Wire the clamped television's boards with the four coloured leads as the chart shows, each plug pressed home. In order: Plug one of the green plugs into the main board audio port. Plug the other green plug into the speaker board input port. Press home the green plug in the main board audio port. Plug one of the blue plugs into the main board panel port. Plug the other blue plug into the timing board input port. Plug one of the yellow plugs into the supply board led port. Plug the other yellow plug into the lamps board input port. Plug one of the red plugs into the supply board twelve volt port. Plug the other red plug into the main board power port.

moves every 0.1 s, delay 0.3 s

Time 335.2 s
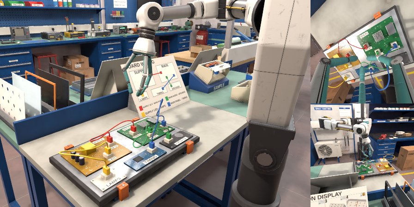C522 R486575468482596480597514479028t500479699i518510699m482510700e580498519

R505477502490500510500
R504485500494500506500
R502491499
hold
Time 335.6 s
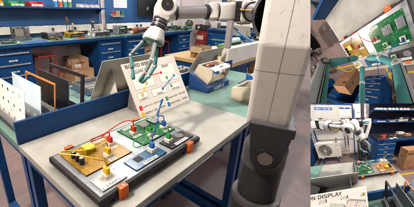C522 R488561469465585461593526475028t500479699i518510699m482510700e600501519

hold
hold
hold
hold
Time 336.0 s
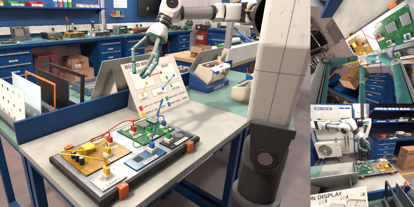C522 R488558469462582458592529474028t500479699i518510699m482510700e603501519

hold
hold
hold
hold
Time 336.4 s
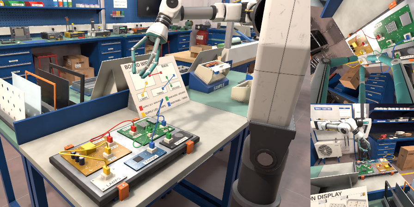C522 R488558469462582457592529474028t500479699i518510699m482510700e603501519

hold
hold
hold
hold
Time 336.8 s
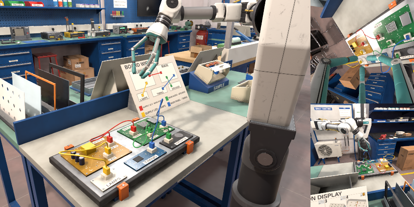C522 R488558469462582457592529474028t500479699i518510699m482510700e603501519

done
